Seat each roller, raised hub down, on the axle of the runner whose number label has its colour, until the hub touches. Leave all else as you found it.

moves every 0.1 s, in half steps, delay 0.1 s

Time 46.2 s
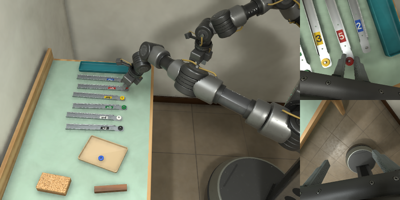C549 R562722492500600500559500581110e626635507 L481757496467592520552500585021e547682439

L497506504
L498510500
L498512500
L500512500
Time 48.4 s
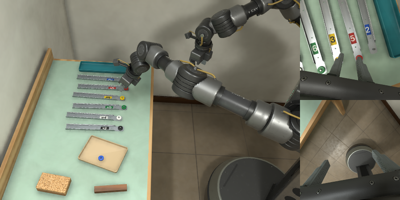C549 R562722492500600500559500581110e626635507 L477751483462591519546501589033e538675418

L481500390506486511500
L483500390506486513500e484490380
L483500388504484513500e491496391
L483500390504484513500e498498394
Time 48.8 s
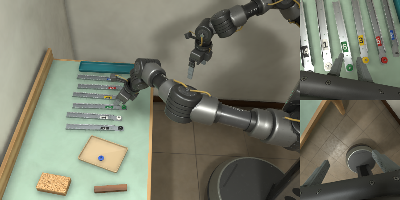C549 R562722492500600500559500581110e626635507 L473751461453586519537500593033e533673394

L479500387504484511500
L479500385504484513500
L479500385504484513500
L481500386502484512500
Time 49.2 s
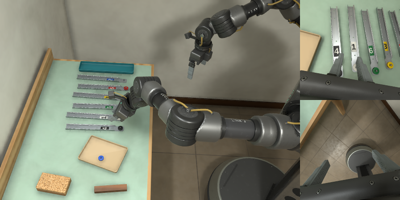C549 R562722492500600500559500581110e626635507 L469751439444581515526500596033e534675373

L479500385502484512500
L481500390502484514500
L481502390502484514500e527512419
L482502396502484512500
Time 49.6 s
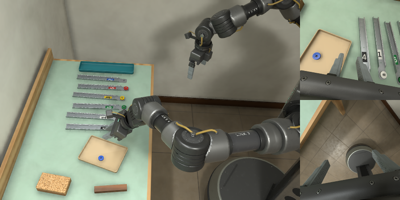C549 R562722492500600500559500581110e626635507 L465751417435575510516500599033e539678356

L483504404502486512500
L488512433500490510500
L494520461499492506500
L498516486499496504500
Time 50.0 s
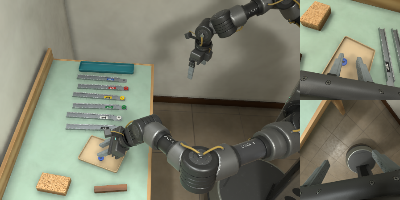C549 R562722491500600500559500581110e626635507 L462752400429570505507500600033e542681347

hold
hold
hold
hold
